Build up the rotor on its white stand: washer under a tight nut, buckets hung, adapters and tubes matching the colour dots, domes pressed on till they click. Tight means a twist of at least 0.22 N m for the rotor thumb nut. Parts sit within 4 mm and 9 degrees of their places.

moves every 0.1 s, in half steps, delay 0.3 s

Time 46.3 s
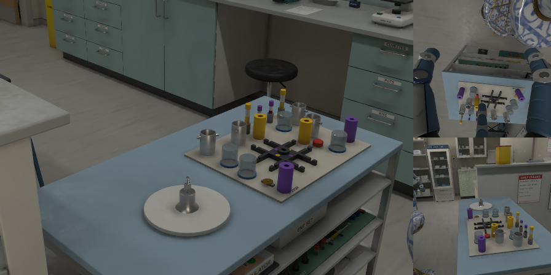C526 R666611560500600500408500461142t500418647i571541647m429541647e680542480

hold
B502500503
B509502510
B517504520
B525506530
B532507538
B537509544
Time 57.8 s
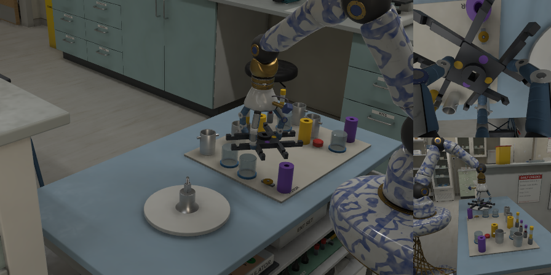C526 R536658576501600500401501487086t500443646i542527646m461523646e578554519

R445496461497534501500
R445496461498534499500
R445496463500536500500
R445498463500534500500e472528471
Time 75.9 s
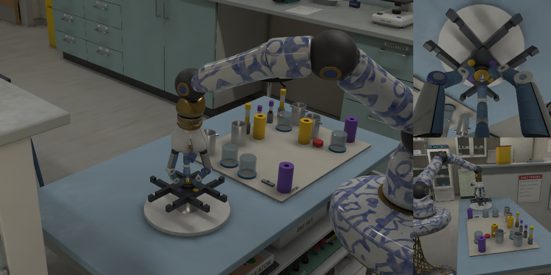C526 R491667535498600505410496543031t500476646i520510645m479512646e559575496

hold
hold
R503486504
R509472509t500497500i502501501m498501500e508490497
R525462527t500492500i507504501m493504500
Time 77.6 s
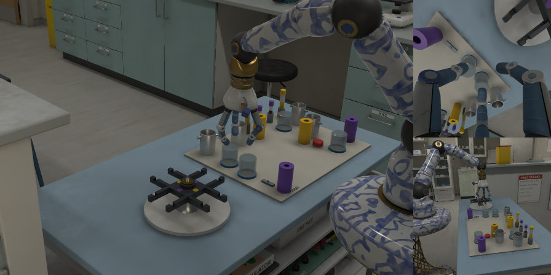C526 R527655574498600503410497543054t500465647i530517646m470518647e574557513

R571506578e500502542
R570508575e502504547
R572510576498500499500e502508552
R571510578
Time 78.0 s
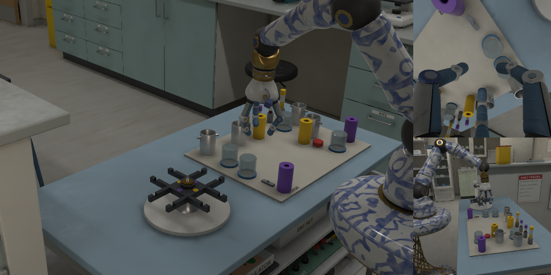C526 R543656591499600502410498543054t500465647i530517646m470518647e575557523

R571510578
R571510578501500498500
R571512578
R570514577e503524563
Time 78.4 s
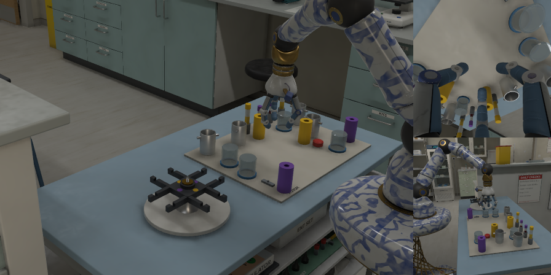C526 R559659608499600501410499543054t500465647i530517646m470518647e576559536

R569512575500500500500e504528562
R561510567
R553510556
R537508538501500498500
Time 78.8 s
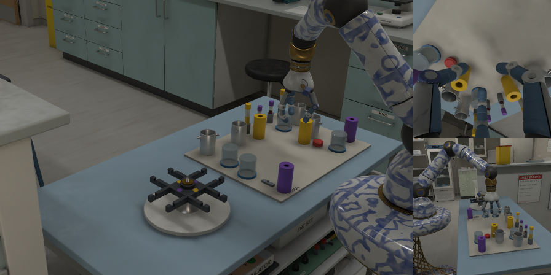C526 R575662624500600500410500543054t500465647i530517646m470518647e577564550

R521504521
R509502509
hold
hold
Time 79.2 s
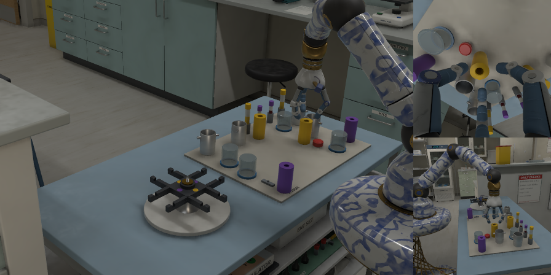C526 R584663633500600500410500543054t500465647i530517646m470518647e579568559

hold
R500508500500502500500
R498516499
R498522499
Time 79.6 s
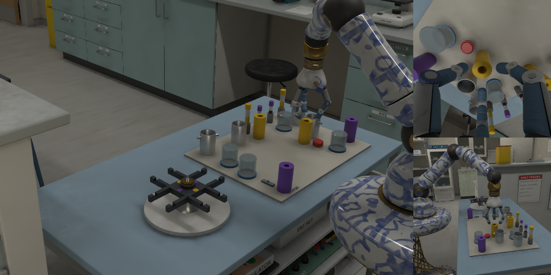C526 R584664634500600500410500543054t500465647i530517646m470518647e579568559

R500524500
R500520500
R500514500
hold
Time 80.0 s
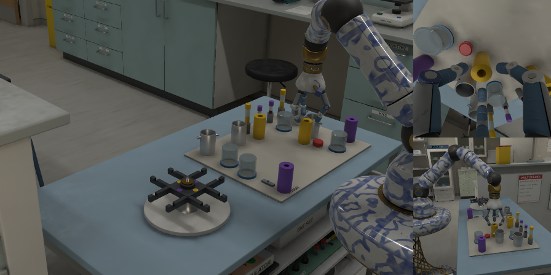C526 R584668634500600500410500544054t500465647i530517646m470518647e579569560

hold
Rt500504500i498499500m502498500
Rt500509500i493496500m507496500
Rt500512500i490494500m510494500
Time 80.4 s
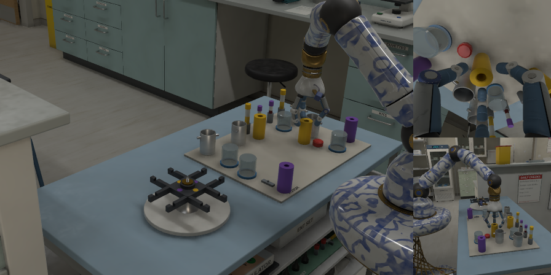C526 R584670634500600500410500544054t500465647i530517646m470518647e578570561

Rt500506500i491495500m509495500
Rt500505500i496498500m505497500
Rt500508497i492496497m508495497
Rt500521490i477487487m524487486
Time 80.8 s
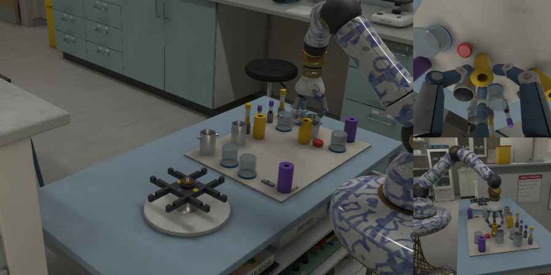C526 R584670634500600500410500544036t500475647i523513647m477513647e578570561

Rt500530483i466480476m535480475
Rt500526486i470482480m531482479
hold
Rt500526486i468482479m531480479
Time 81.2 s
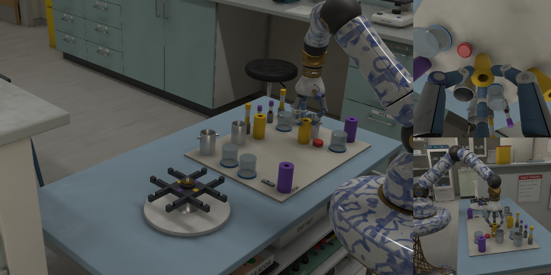C526 R584670634500600500410500544033t500478646i522513646m479513646e578570561

Ri467481478m531480478
Rt500527485i467481477m532480477
hold
R500492500m532480478
R496484498
R481480493
R466482488499500502500
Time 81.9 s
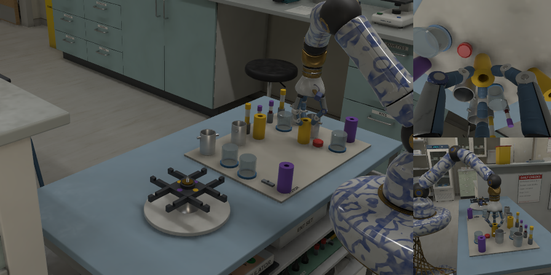C526 R584670634500600500410500544032t500478646i522512646m479513646e578570560

R455490483
R453496482i467481477m532479477e478504481
R462498486
R477502493
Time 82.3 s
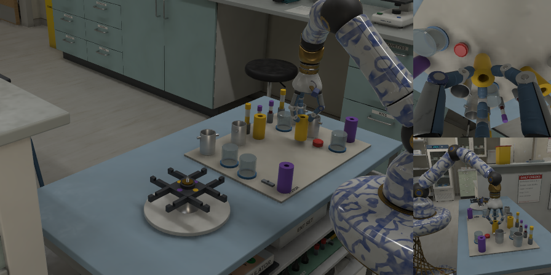C526 R579666632500600500410500544032t500478646i522512646m479513646e577568557

R490510498
R496518498
R500518500
R500512500
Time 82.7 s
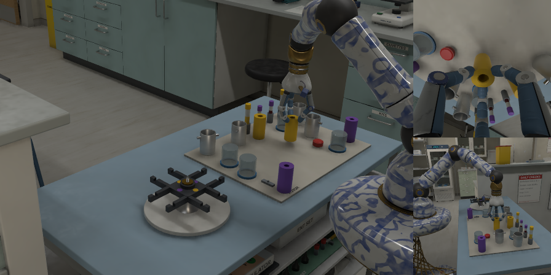C526 R572666630500600500410500544032t500478646i522513646m479513646e574570555

R500506500
hold
hold
hold
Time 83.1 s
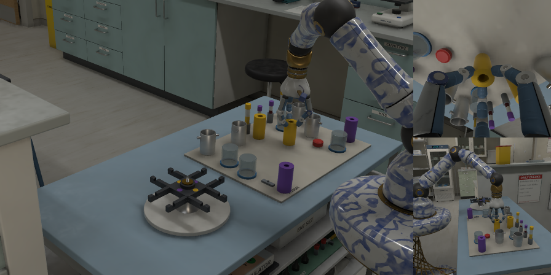C526 R571670629500600500410500544032t500478646i522513646m479513646e574571556

Rt500515494i481490491m518488491
Rt500501500i499500500m501500500
Rt500499500i501500500m499500500
Rt500499500i501500500m499501500
Rt500498499i501500499m499500499
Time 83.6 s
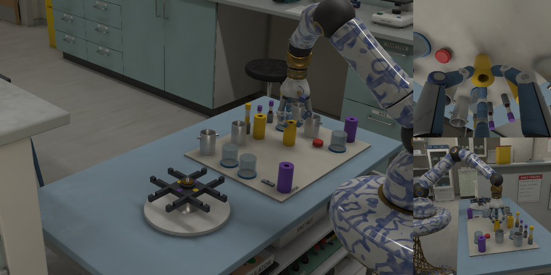C526 R572670630499600500410500544035t500476647i523514646m478514647e574571556

Rt500498499i502501499m499501499
Rt500491500i507504500m494503500
Rt500492500
Ri503502500m496502500
Rt500499500i501500500
hold
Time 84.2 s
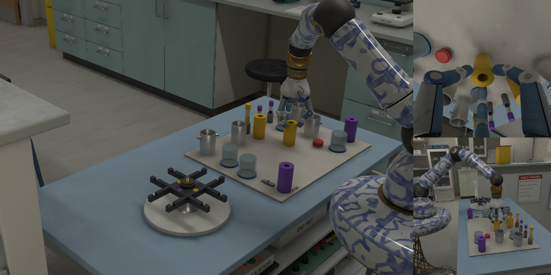C526 R572670630499600500410500544046t500470646i527516646m474516646e574571556

hold
R503488499500498500500
R507478499500492500500t500502500i498499500m502499500
R512474497500484500500t500504499i496498499m504497499
R519476498500476500500t500514496i483491494m517490494
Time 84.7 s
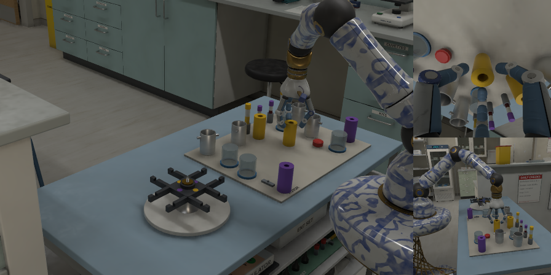C526 R572669630500600500410500543051t500467646i529517646m471517646e574570556

R523482498500470500500t500502500i498499500m502499500
R525490499500466500500t500497502i503502502m497502502
R525496499500464500500t500493502
R528500498500464500500
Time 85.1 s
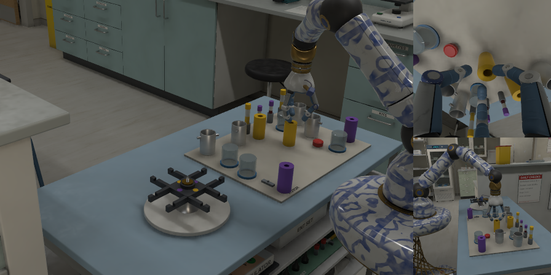C526 R576664629499600500404499527030t500476644i519511643m481511643e578566555

R526502497500466500500
R526504497501466498500e511494505
R525508499501466498500e509496504
R525512499500466500500e514496507
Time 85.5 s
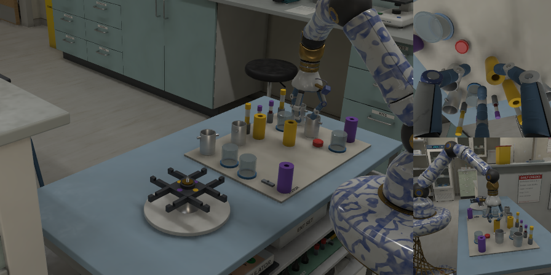C526 R581664628499600500400499500046t500469646i527516647m474515647e583563556

R526514497500464500500
R526516497500464500500
R526520497500466500500
R525526499500468500500
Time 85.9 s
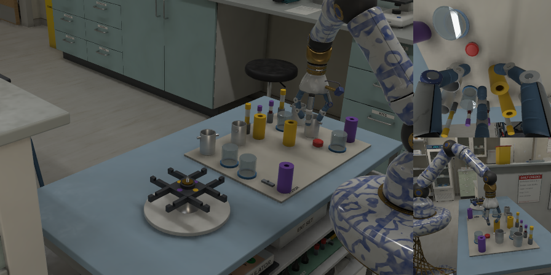C526 R587666628499600500404499473046t500469646i527516647m474515647e586562557

R523530498501472498500
R519534498501476498500
R512530499500484500500
R506524501500492500500
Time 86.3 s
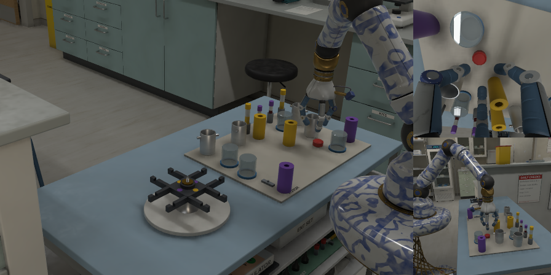C526 R592672627500600500413500451046t500469646i527516647m474515647e589562561

hold
hold
R500500500
hold
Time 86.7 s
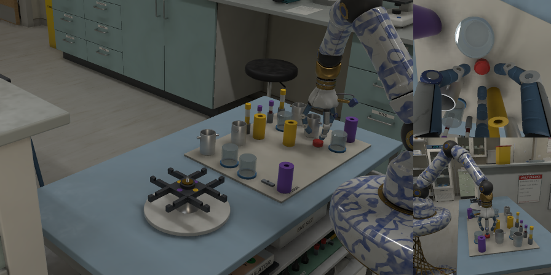C526 R594677627500600500417500444046t500469646i527516647m474515647e590564563

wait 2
R503508499
R503518499
R500528500
R500534500
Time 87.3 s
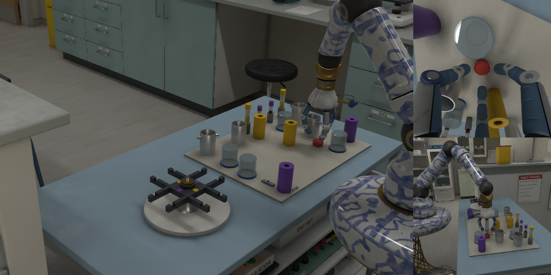C526 R594677627500600500417500444046t500469646i527516647m474515647e590564564

R500528500e490514511
R501516498
R499506497
R500502500
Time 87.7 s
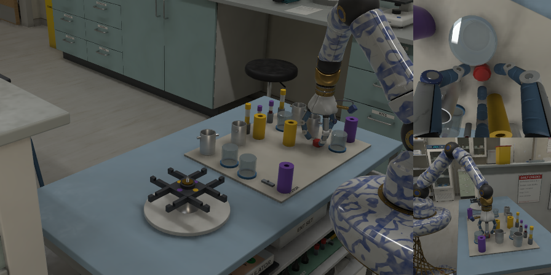C526 R594684627500600500417500444046t500469646i527516647m474515647e589567567

hold
Rt500502500i497498500m503498500
Rt500508500i493496500m508496500
Rt500511500i489494500m511494500
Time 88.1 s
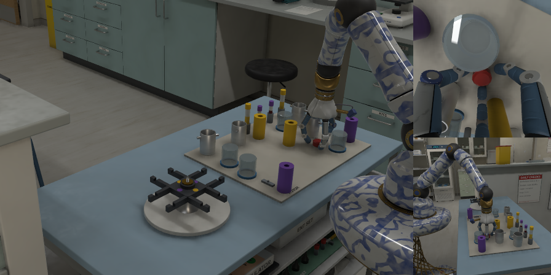C526 R594685627500600500417500444046t500469646i527516647m474515647e588568567

Rt500511500i489494500m510494500
Rt500503499i494497498m506496498
Rt500516492i479487487m522487486
Rt500528482i465479471m535479470
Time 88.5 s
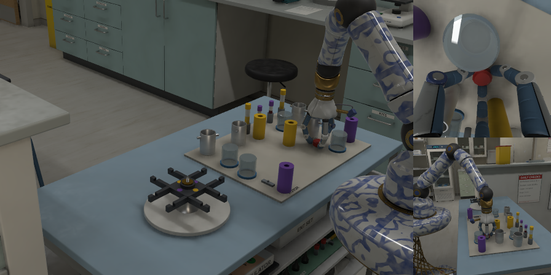C526 R594685627500600500417500444030t500477647i520512648m481512648e588568567

Rt500534477i460478464m540477463
Rt500533478i460479465m538478465
Rt500532479i460479466m537477467
Rt500531480
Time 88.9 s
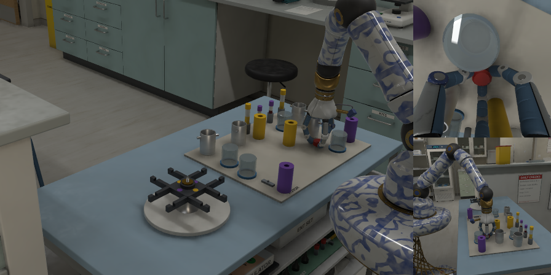C526 R594685627500600500417500444026t500479646i519510646m483511646e588568567

Ri460479465
hold
R500498500
R500486500
R499468497
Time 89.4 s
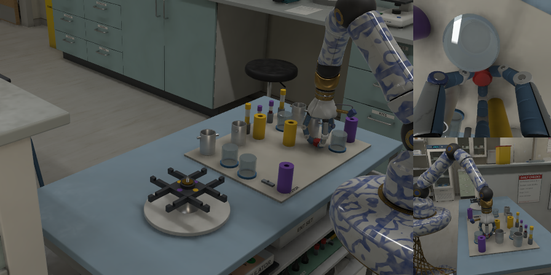C526 R594685627500600500417500444026t500479645i519510646m483511646e588568567

R491448491500494500500
R478436481500488500500
R457436460500480500500
R438446444500470500500
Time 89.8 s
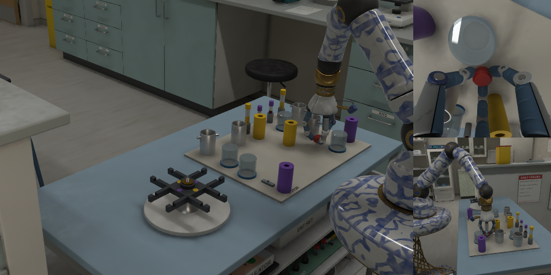C526 R593679626500600500418500442026t500479645i519510646m483511646e589564563

R427458434498464499500e496468438
R424468431498464499500e494474442
R422474430498464499500e500478449
R424478431498462499500e501482456
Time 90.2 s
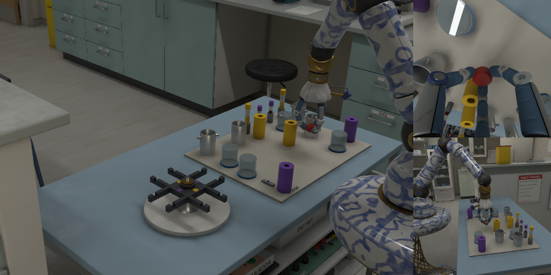C526 R581667615500600501432500427026t500479645i519510646m483511646e590556550

R423482433499462502500e499486460
R424486431499462502500i460479465m536475467
R424488431498464499500
R424488431498464499500
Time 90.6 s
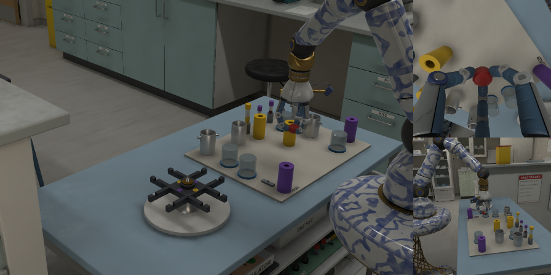C526 R564662600500600501455500410026t500479645i519510646m483511646e590551539

R424490431499462502500
R426490432499462502500
R426492432498464499500
R424494431498464499500
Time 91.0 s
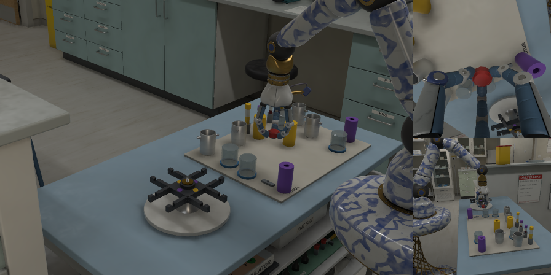C526 R547659585500600500483500401026t500479645i518511646m482510646e589550533

R424496431499462502500e475510477
R424496431499462502500
R424496431499464502500
R424498431499464502500
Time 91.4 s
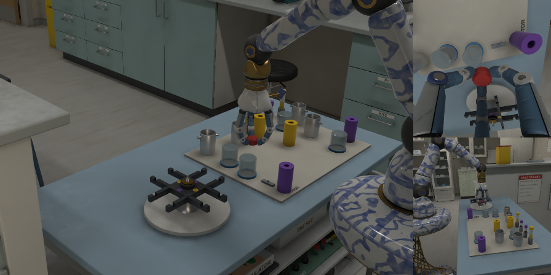C526 R530658570500600500511500401026t500479645i518511646m482510646e584551528

R424498431499462502500
R424500431500462500500
R424502431499464502500i461478466m538477467
R426504432499464502500e458530480
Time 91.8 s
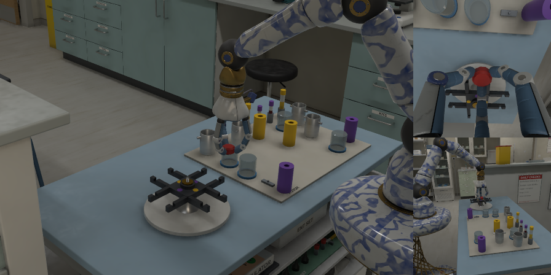C526 R513657555500600500539500408026t500479645i518511646m482510646e577555525

R433504440499466502500e459532479
R444506449499472502500
R462506464499482502500
R477506478499490502500
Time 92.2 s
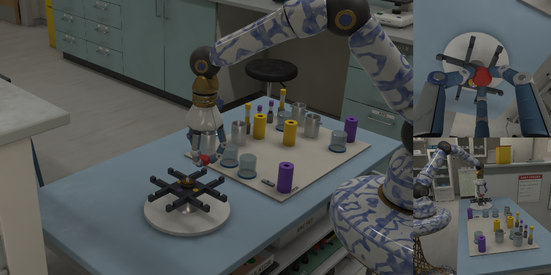C526 R497658541501600500562500422026t500479645i518511646m482510646e568562521

R489504490499494502500
hold
hold
hold
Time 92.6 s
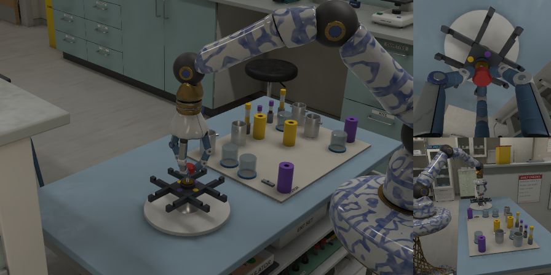C526 R490659535500600500570500428026t500479645i518511646m482510646e564566520

hold
hold
R502506501
R502514501
R502514501501500498500
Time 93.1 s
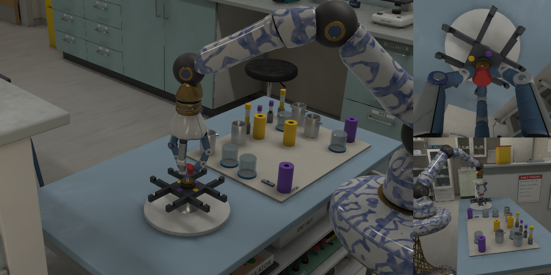C526 R490659535500600500570500428026t500479645i518511646m482510646e564566520

R502508501
R500506500
R500510500
R500512500
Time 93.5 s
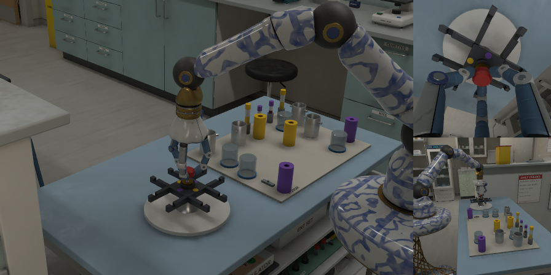C526 R491662535501600500570500428026t500479645i518511646m482510646e563566520

R500510500
hold
R502502501
hold
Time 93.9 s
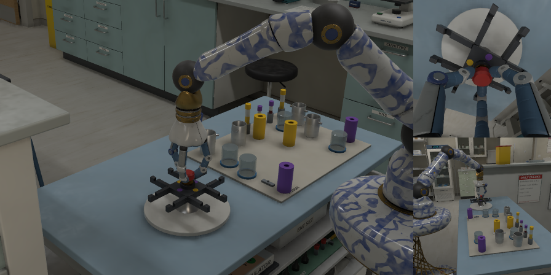C526 R491664535500600500570500428026t500479645i518511646m482510646e563567520

hold
R500502500500544500500i462478466m538478467
R500502500502588501500
R500502500502602501500
R502502501500602500500e494506471
R502502501500604500500
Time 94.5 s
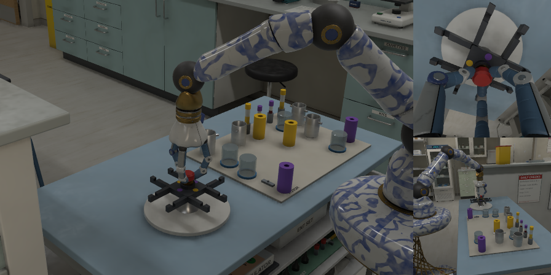C526 R491664535500600500552500415026t500479645i519510646m483510646e563567518

R500502500500604500500
R500502500500604500500
R500502500500604500500e494510471
R500502500500604500500
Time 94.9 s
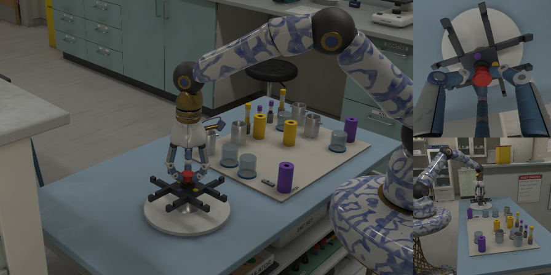C526 R491664535500600501477500403026t500479645i519510646m483511646e562568512

R500502500500604500500
R500502500500604500500
R500502500500604500500e494512471
R500502500500604500500
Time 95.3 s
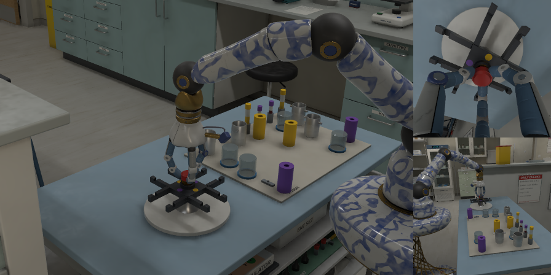C526 R491664536500600500415500447026t500479645i519510646m483511646e561570507

R500502500500604500500
R500500500502604501500
R500502500502604501500i460480466m536476467e494518471
R501502498500602500500
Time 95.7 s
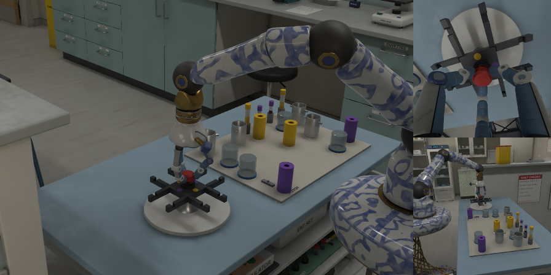C526 R491665536500600500403500522026t500479645i519510646m483511646e559573502

R500500500500602500500
R500500500500602500500e494520475
R500500500500602500500
R500500500500602500500
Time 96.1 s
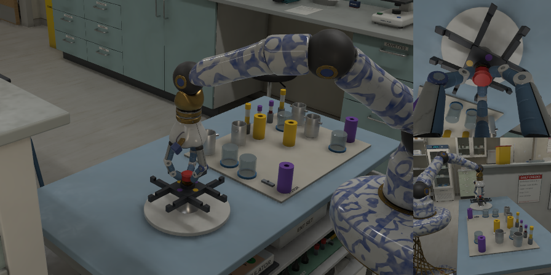C526 R491665536501600500447500585026t500479645i518511646m482510646e558576496

R500500500502602501500
R500500500502602501500e494522475
R500500500500604500500
R501500498500604500500
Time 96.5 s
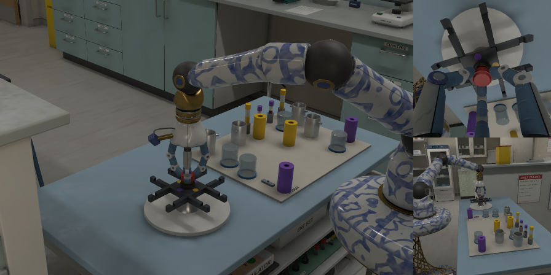C526 R491665536501600500522500597026t500479645i518511646m482510646e557580492

R501500498502602501500
R500500500502602501500e494524480
R500500500500594500500
R500500500500558500500
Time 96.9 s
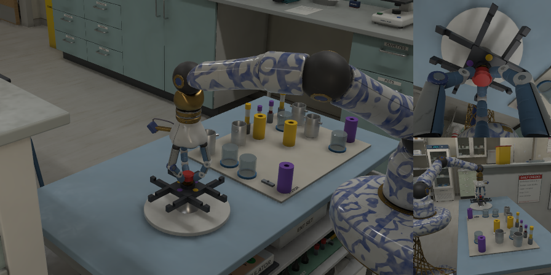C526 R491665536501600500585499553026t500479645i518511646m482510646e556585488

R500500500500520500500
Ri462478466m538477466
hold
R500500500500500500500t500525486i469482477m531481477
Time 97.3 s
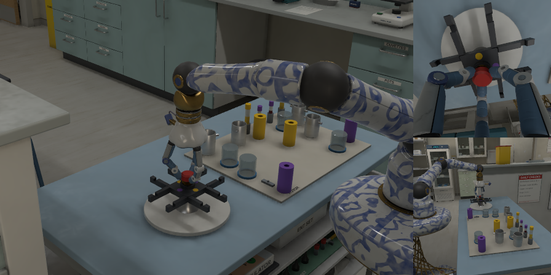C526 R491665536501600500600499501026t500479645i518511646m482510646e555588486

Rt500509496i488493494m512493494
Rt500499500i500501500m500500501
Rt500499500i500501500m499500500
Rt500499500i500501500m499500500
Rt500498499i501501499m499500499
Rt500496499i502501499m497501499
Rt500497500i503501500
Rt500499500i502501500
Rt500500501i502501501m497502501
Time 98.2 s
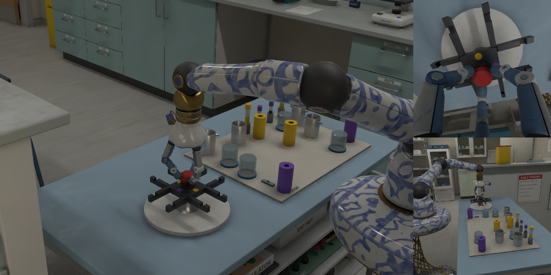C526 R491665535501600500600499501033t500475645i521513646m480512646e555588486

R500500500500492500500t500499501
R500500500500454500500i502501501
R500500500500414500500t500498501e505484509
R502498501500398500500
